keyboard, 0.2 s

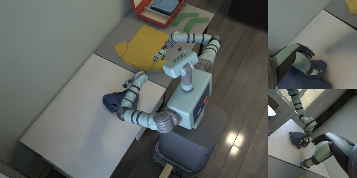R 87 1640 1229, -39 86 -32, -66 -51 -56, 71, tips 13 -2 105, 18 81 105, 3 81 105. L -132 1763 1078, 0 100 0, 97 0 -24, 46, tips 13 -10 105, 17 -68 106, 4 -69 105. Base. Camera 1955, -5 86 51, 100 6 0

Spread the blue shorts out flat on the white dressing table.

L> f5 s2
